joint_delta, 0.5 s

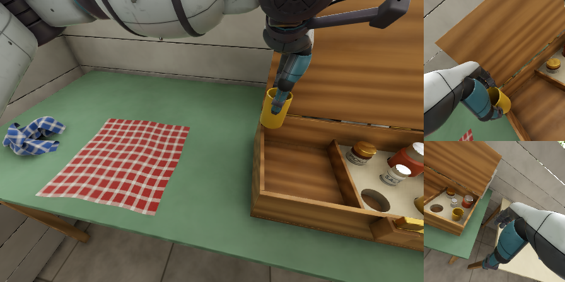R joints 135 116 -67 124 97 -83 12, 418 -595 280, 0 0 -100, 100 -4 0, 100, tips 21 -2 154, 30 118 154, 6 118 154. L joints 139 34 -84 124 71 -90 82, 636 -24 223, -1 0 -100, -99 13 1, 50, tips 21 -21 153, 31 -92 154, 6 -92 154. Torso joints 292. Base. Camera 252 24 442, 66 21 -72, 30 -95 0

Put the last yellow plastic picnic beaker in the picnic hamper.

R500501499500500501500501t500500500m500500500 L506357501456495493554486t501483497i499510498m500507498 B500500500
